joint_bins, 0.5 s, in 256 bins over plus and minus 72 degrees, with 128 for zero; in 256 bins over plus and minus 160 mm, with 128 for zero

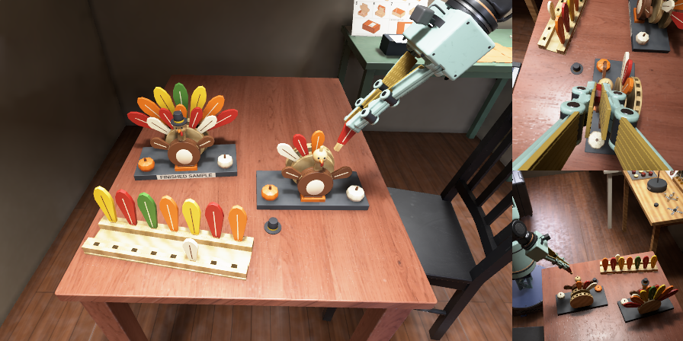R joints 73 19 121 53 43 -114, 393 -561 278, 57 1 -82, 0 -100 -1, 6. Torso joints 6. Base. Camera 608 4 616, 0 -76 -65, -100 -1 2

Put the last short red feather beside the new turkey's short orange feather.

135 141 121 138 132 109 0 128 128 128 128
